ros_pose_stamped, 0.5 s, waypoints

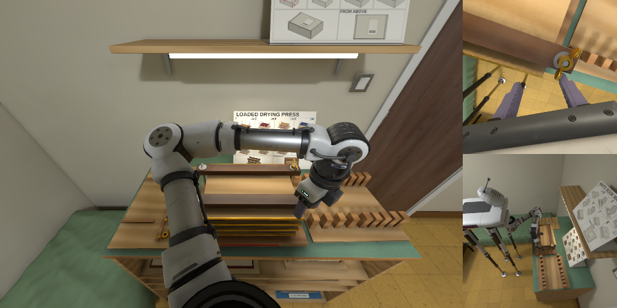R 512 -212 211, 2 1 -100, 51 -86 0, 61. Base. Head 0 39. Camera 256 0 613, 78 0 -63, 0 -100 0
pose: {position: {x: 0.5118, y: -0.2117, z: 0.2114}, orientation: {x: -0.964, y: -0.267, z: -0.010, w: 0.004}}
gripper: {position: 0.0609}
base: {forward: 0.0000, left: 0.0000, turn_left: 0.000}
head: {pan: 0.000, tilt: 0.680}

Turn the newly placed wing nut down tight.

pose: {position: {x: 0.5514, y: -0.1990, z: 0.2116}, orientation: {x: -0.910, y: -0.415, z: -0.005, w: 0.004}}
gripper: {position: 0.0604}
base: {forward: 0.0001, left: 0.0000, turn_left: 0.000}
